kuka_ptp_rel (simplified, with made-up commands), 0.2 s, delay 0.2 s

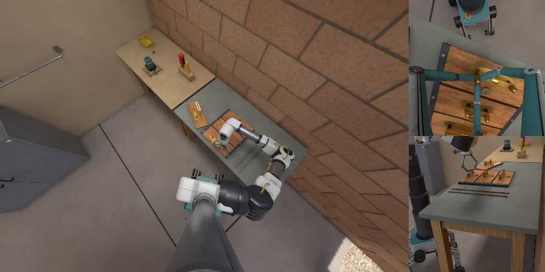R joints 56 36 -76 110 -118 93 -157, 387 -56 44, 0 0 -100, 69 73 0, 12, tips 0 -11 167, 12 7 166, -10 7 167. Torso joints 466. Base. Camera 33 5 1125, 35 8 -93, 21 -98 0

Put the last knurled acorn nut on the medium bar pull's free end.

PTP_REL {A1 -0.33, A2 -0.10, A3 -0.30, A4 -0.39, A5 -0.43, A6 -0.50, A7 -0.14}
GRIP(0.0)
